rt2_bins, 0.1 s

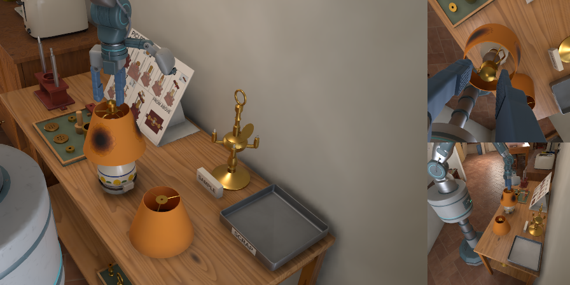R 527 159 312, 0 0 -100, 51 -86 0, 42. Base. Camera -142 -660 948, 65 47 -59, 62 -78 7

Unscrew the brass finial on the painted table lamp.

0 127 129 125 128 129 128 135 128 128 128
